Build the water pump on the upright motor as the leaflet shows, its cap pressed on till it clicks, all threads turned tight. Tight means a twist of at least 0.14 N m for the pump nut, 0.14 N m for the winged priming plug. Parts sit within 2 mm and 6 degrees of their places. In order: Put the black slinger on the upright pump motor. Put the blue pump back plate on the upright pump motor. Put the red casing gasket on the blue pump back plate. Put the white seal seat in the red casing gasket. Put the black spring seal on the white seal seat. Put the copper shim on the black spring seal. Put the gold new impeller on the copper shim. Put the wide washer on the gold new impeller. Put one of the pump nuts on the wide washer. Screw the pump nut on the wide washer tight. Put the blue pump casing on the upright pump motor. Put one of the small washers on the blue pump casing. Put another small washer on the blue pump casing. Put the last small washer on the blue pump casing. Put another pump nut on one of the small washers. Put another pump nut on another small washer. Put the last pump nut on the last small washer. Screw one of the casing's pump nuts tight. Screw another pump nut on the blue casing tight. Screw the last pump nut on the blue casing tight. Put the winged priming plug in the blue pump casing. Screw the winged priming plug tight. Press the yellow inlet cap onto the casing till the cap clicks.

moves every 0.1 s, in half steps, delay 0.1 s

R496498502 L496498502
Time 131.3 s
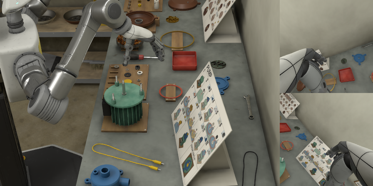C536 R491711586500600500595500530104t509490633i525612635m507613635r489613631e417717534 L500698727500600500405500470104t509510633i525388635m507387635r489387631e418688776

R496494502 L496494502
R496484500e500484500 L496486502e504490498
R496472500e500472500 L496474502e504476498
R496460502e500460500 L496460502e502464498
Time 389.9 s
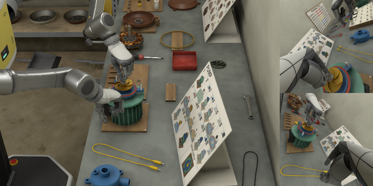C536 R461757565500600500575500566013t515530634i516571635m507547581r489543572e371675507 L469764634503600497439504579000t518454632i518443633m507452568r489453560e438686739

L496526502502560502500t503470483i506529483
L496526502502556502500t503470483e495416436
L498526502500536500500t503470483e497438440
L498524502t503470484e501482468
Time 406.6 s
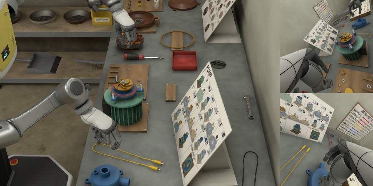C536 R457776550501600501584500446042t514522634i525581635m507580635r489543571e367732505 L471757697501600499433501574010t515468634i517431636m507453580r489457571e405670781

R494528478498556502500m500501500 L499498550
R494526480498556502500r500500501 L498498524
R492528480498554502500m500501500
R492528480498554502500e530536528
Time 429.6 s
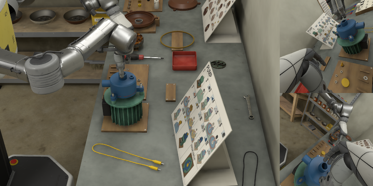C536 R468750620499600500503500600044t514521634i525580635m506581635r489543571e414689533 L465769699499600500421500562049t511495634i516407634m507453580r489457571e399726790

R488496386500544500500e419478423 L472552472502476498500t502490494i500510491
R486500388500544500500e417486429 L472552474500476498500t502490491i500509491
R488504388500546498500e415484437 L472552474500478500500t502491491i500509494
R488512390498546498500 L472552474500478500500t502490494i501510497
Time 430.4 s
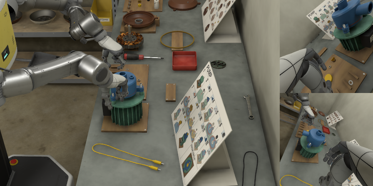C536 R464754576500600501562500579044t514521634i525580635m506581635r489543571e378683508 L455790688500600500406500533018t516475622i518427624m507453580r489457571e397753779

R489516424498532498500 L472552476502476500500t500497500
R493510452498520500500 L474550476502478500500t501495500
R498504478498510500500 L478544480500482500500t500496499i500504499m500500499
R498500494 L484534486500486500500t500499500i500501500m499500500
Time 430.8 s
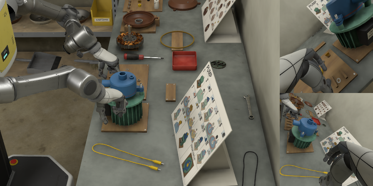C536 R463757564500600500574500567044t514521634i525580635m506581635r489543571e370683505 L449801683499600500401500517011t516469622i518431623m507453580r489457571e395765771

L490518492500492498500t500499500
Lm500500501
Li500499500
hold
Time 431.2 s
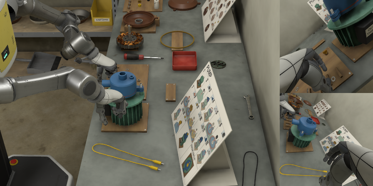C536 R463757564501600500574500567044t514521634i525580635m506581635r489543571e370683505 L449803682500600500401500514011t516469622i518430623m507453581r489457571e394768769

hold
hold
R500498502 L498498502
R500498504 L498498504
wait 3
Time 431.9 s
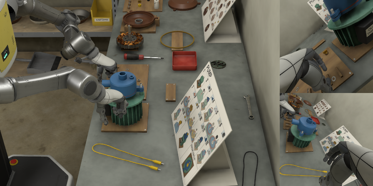C536 R463757564501600500574500567044t514521634i525580635m506581635r489543571e371683505 L449803683500600500401500514011t516469622i518430623m507453581r489457571e393768769

L498512500
L498526500
L498534502
L496536502500500500500
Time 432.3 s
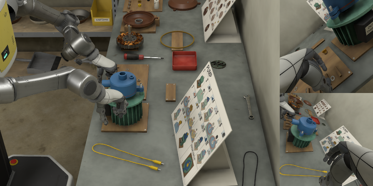C536 R463757564501600500574500567044t514521634i525580635m506581635r489543571e371683505 L449806682500600500401500514011t516469622i518430623m507453581r489457571e392770769

L498532502
L498524500500500500500
L498512502
hold
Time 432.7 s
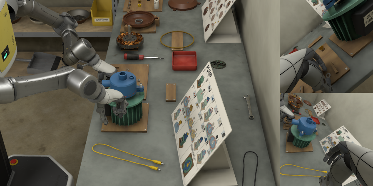C536 R463757564501600500574500567044t514521634i525580635m506581635r489543571e371683505 L449813682500600500401500514011t516469622i518430623m507453581r489457571e390771768

hold
Lt500498500i500501501
Lt501495500i500504501
hold
Lt501495500i501505500
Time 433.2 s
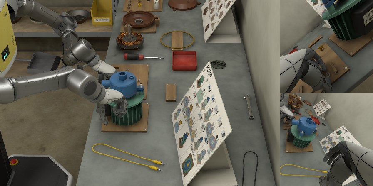C536 R463757564501600500574500567044t514521634i525580635m506581635r489543571e371683505 L449812683500600500401500514007t517466622i518431624m507453581r489457571e390771768

Lt501495500i501505500
Lt501495500i501505500
Lt501495500i500505500
Lt500498500i499502500
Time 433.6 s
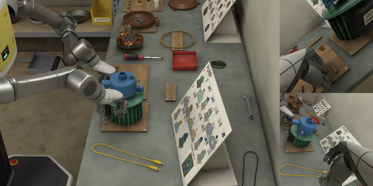C536 R463757564501600500574500567044t514521634i525580635m506581635r489543571e371683505 L449812683500600500401500514000t518461623i519436624m507453581r489457571e390771768

Lt500497499i500503499m500500499
Lt500494497i501505497m500500496r500500497
Lt500494497i501506497
Lt500493497i501507497m500500496r500500497
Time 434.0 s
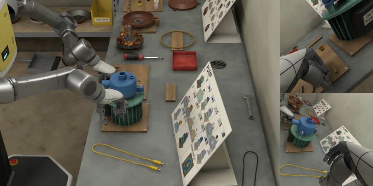C536 R463757564501600500574500567044t514521634i525580635m506581635r489543571e371683505 L449813683500600500401500514000t518460622i519436624m507453577r489457569e390771768

Lt500493498m500500497r500500497
Lt500493498m500500497r500500497
Lt500493498m500500497r500500497
Lt500493498m500500497r500499497
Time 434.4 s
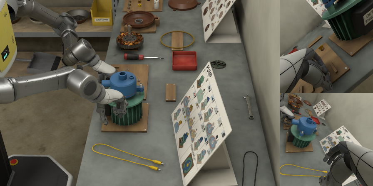C536 R463757564501600500574500567044t514521634i525580635m506581635r489543571e371683505 L449812683500600500401500514000t518460623i519436624m507453574r489457565e390771768

L498494502
L498488502t500493497m500500497r500499497
L498482500t500494498i501506498m500500497
L498478500t500496498i501504498m500499498r500499499
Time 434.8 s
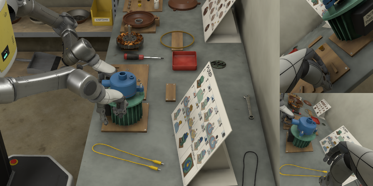C536 R463757564501600500574500567044t514521634i525580635m506581635r489543571e371683505 L448811683500600500401500514000t518460623i519436624m507453570r489455562e390771768

L500472502t500497498m500500501r500499501e516486502
L500464500t500497498i501504498m500500503r500500502e520482502
L500454494502502500500t500497499r500500502
L502444488502504500500
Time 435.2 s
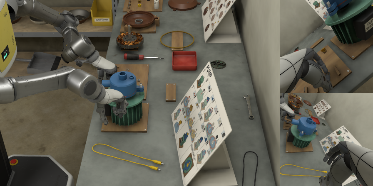C536 R463757564501600500574500567044t514521634i525580635m506581635r489543571e371683505 L449804682500600501401500515000t518461622i519436624m507453572r489455563e394768768

L504426478502508500500
L503412468502510500500
L503402464504510500500t500496499m500500501r500501501e573460465
L503398462504512500500
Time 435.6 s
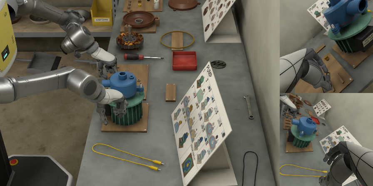C536 R463757564501600500574500567044t514521634i525580635m506581635r489543571e371683505 L450786676501600502402500521000t518460622i519437623m507452572r489455564e405762763

L505396464504512500500t500496499i500504499
L505396464504512500500t500495498i500505498m500500499r500499499
L505396462504512500500t500497499i500503499e573436453
L505400458504512500500e577402465
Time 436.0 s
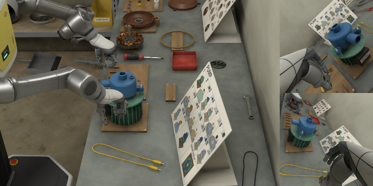C536 R463757564501600500574500567044t514521634i525580635m506581635r489543571e371683505 L451767669501600505404500529000t518460622i519437624m507453572r489455564e420751754

L507414442504514500500m500500501r500500501e577378467
L511430426504514498500t500497499e571372455
L515458410502512498500t500498499i500502499e557414433
L516482400502512500500t500500501i500500501m499500508r500502507
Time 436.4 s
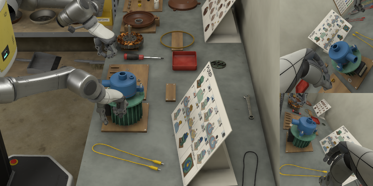C536 R463757564501600500574500567044t514521634i525580635m506581635r489543571e370683505 L453751655503600509407500538000t519457622i519440623m507453573r489455565e435728743

L516498396502512500500t500497501i500503501
L518502394500512498500i500503501
L516506394500514496500i500505500m500500502
L514514400502514496500t500497499i500503499
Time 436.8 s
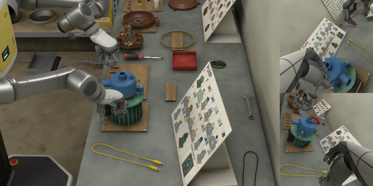C536 R463757564501600500574500567044t514521634i525580635m506581635r489543571e370683505 L458751630504599511412499547000t519455623i519441625m506453580r489457572e441725722

L509520436500510496500t501496499i501504498m500500497r500500497
L504514476498506498500i501504498
Lm500500496r500500497
Lm500500497r500499497
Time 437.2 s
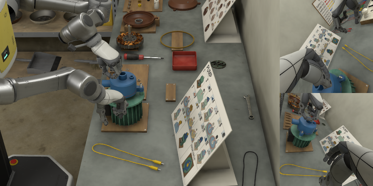C536 R463757564501600500574500567044t514521634i525580635m506581635r489543571e370683505 L459753621506599512414499551000t519454623i520442624m507453577r489457569e441726715

hold
Lt501497498
hold
hold
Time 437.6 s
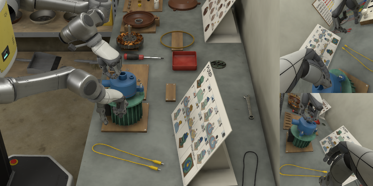C536 R463757564501600500574500567044t514521634i525580635m506581635r489543571e370683505 L459753622506599511414499551000t519454623i520442624m507453575r489456566e441726715

L498486512i501503498m500500499
L498476522500498500500t500500499i500500498m500500501
L501482544498488500500t499508500i499493499m500500502r500501503
L501494568498476502500t498514500i498488500m500500505r500501505e495504546
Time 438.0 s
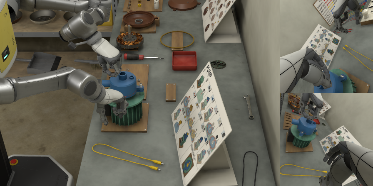C536 R463757564501600500574500567044t514521634i525580635m506581635r489543571e370683505 L460750626506599511412500548000t519456622i520440623m507453576r489456567e441725719

L503500590496470502500t498514501i498488501m500501504e495476574
L504502602496468502500t499508500m500500502e494450594
L504512606496466502500m500500501e485468588
L504526596496464502500m500499501e481494570
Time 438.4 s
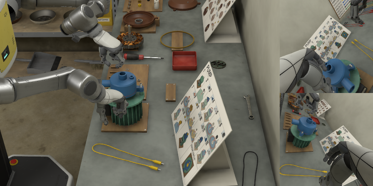C536 R463757564501600500574500567044t514521634i525580635m506581635r489543571e370683505 L460752646502600508404500527012t516469622i518429624m507453579r489457571e439720736

R498498502 L503558562496462502500e487508540
L500588526496462502500e492534504
L500604506496462500500e494556480
L498608502496464500500
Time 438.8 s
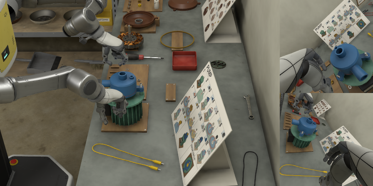C536 R463757564501600500574500567044t514521634i525580635m506581635r489543571e370683505 L461765654500600505400499503012t516469622i518428624m507453580r489457571e437726740

L498606504496466498500
L496606504496468498500
L496602502496468498500e480570474
L492610502498470500500e478568476
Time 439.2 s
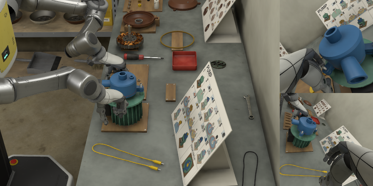C536 R463756564501600500574500567044t514521634i525580635m506581635r489543571e371683505 L462785654501600501402502478010t516469622i519433617m507453580r489457571e434740736

L502502500500500500500i497490509
R508504500 L506496500502508504500t501495499i497492512m500500499r500500499
L506496500t501493498i497493511m500500496r500500497
hold
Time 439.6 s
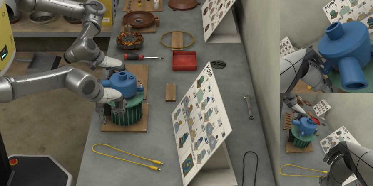C536 R463757564501600500574500567044t514521634i525580635m506581635r489543571e371684505 L463784654505600500404505473011t516471622i519434618m507453580r489457571e433740736

Lt501492498i499496505m500500497r500500497
Lt501492498m500500497r500500497
L498506500500500504500t501492498m500500497r500500497
L498504500
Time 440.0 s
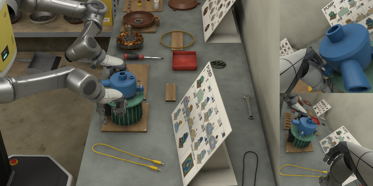C536 R463756564501600500574500567044t514521634i525580635m506581635r489543571e371683505 L463784654504600500404504474011t516471622i519434617m507453575r489457567e434740736

L498504502t501492498m500500497r500499497
L498502502
L498500502i499497504m500500497r500499497
L498500502t501493498i499498503m500500497r500499497
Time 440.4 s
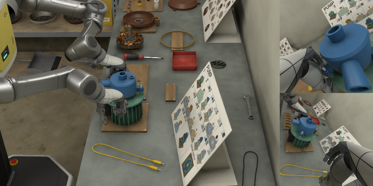C536 R463756564501600500574500567044t514521634i525580635m506581635r489543571e371683505 L463784654503600500404503474009t517468622i519434619m507453571r489456563e434740736

L498498502
Lt500495499m500499498r500499499
L498498502t500496499r500498499
L496496506t500498500i499497503m500499500r500499500e502488504
